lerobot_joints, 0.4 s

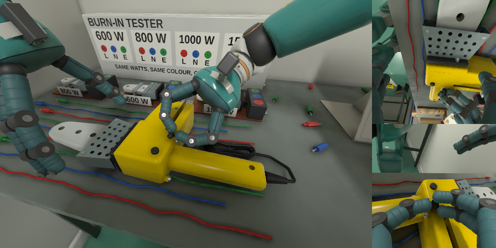R joints 92 21 -109 61 -7 73 118, 353 85 80, -70 55 -46, 33 82 47, 4, tips 0 -12 130, 12 6 130, -12 12 131. L joints 74 88 -81 133 -82 49 57, 320 197 111, 0 -42 -91, 100 4 -1, 126, tips 0 75 145, 12 -74 147, -12 -74 147. Torso joints 483. Base. Head 14 40. Camera 191 20 248, 75 18 -64, 23 -97 0
{"right_j1.pos": 91.9, "right_j2.pos": 21.0, "right_j3.pos": -109.2, "right_j4.pos": 60.6, "right_j5.pos": -7.0, "right_j6.pos": 73.1, "right_j7.pos": 118.0, "right_grip.pos": 3, "right_thumb_x.pos": 0.0, "right_thumb_y.pos": -11.6, "right_thumb_z.pos": 130.0, "right_index_x.pos": 11.5, "right_index_y.pos": 6.4, "right_index_z.pos": 129.7, "right_middle_x.pos": -11.5, "right_middle_y.pos": 11.7, "right_middle_z.pos": 131.2, "left_j1.pos": 74.1, "left_j2.pos": 88.1, "left_j3.pos": -80.9, "left_j4.pos": 132.5, "left_j5.pos": -81.8, "left_j6.pos": 48.6, "left_j7.pos": 56.9, "left_grip.pos": 100, "left_thumb_x.pos": 0.0, "left_thumb_y.pos": 75.2, "left_thumb_z.pos": 145.3, "left_index_x.pos": 11.5, "left_index_y.pos": -74.0, "left_index_z.pos": 146.9, "left_middle_x.pos": -11.5, "left_middle_y.pos": -73.7, "left_middle_z.pos": 146.8, "t1.pos": 482.8, "forward.pos": 0.0, "left.pos": 0.0, "turn_left.pos": 0.0, "pan.pos": 13.6, "tilt.pos": 39.9}

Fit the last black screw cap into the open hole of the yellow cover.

{"right_j1.pos": 92.6, "right_j2.pos": 20.7, "right_j3.pos": -108.9, "right_j4.pos": 60.9, "right_j5.pos": -6.7, "right_j6.pos": 72.9, "right_j7.pos": 118.8, "right_grip.pos": 0, "right_thumb_x.pos": 0.0, "right_thumb_y.pos": -9.0, "right_thumb_z.pos": 128.4, "right_index_x.pos": 11.5, "right_index_y.pos": 6.2, "right_index_z.pos": 129.0, "right_middle_x.pos": -11.5, "right_middle_y.pos": 6.3, "right_middle_z.pos": 128.8, "left_j1.pos": 74.1, "left_j2.pos": 88.1, "left_j3.pos": -80.9, "left_j4.pos": 132.5, "left_j5.pos": -81.8, "left_j6.pos": 48.5, "left_j7.pos": 56.9, "left_grip.pos": 100, "left_thumb_x.pos": 0.0, "left_thumb_y.pos": 74.2, "left_thumb_z.pos": 145.9, "left_index_x.pos": 11.5, "left_index_y.pos": -74.1, "left_index_z.pos": 147.2, "left_middle_x.pos": -11.5, "left_middle_y.pos": -74.1, "left_middle_z.pos": 146.7, "t1.pos": 482.8, "forward.pos": 0.0, "left.pos": 0.0, "turn_left.pos": 0.0, "pan.pos": 13.6, "tilt.pos": 39.9}
